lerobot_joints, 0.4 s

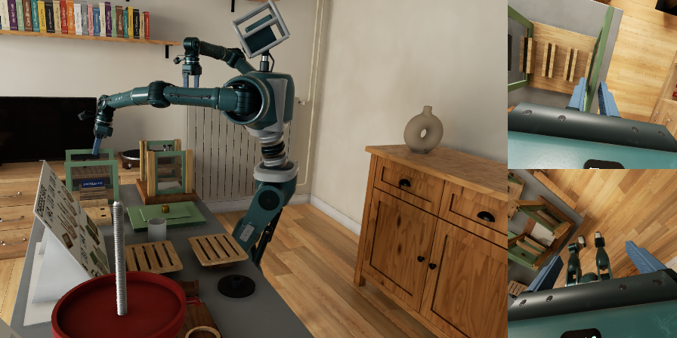R joints 123 36 -95 103 -61 98 -112, 397 -126 421, 0 0 -100, 0 -100 0, 110. L joints 92 11 -117 36 98 -68 64, 684 211 175, 23 17 -96, 60 -80 0, 22. Torso joints 441. Base. Camera -329 1637 593, 22 -94 -27, -97 -24 6
{"right_j1.pos": 122.9, "right_j2.pos": 35.8, "right_j3.pos": -94.7, "right_j4.pos": 103.2, "right_j5.pos": -60.7, "right_j6.pos": 98.1, "right_j7.pos": -111.6, "right_grip.pos": 100, "left_j1.pos": 91.9, "left_j2.pos": 10.7, "left_j3.pos": -116.9, "left_j4.pos": 36.0, "left_j5.pos": 98.0, "left_j6.pos": -68.4, "left_j7.pos": 63.7, "left_grip.pos": 20, "t1.pos": 441.0, "forward.pos": 0.0, "left.pos": 0.0, "turn_left.pos": 0.0}

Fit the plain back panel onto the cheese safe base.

{"right_j1.pos": 122.8, "right_j2.pos": 35.9, "right_j3.pos": -94.7, "right_j4.pos": 103.3, "right_j5.pos": -60.7, "right_j6.pos": 98.0, "right_j7.pos": -111.6, "right_grip.pos": 100, "left_j1.pos": 91.3, "left_j2.pos": 10.4, "left_j3.pos": -117.1, "left_j4.pos": 35.4, "left_j5.pos": 98.1, "left_j6.pos": -67.9, "left_j7.pos": 63.5, "left_grip.pos": 0, "t1.pos": 441.2, "forward.pos": -0.2, "left.pos": -0.1, "turn_left.pos": 0.0}
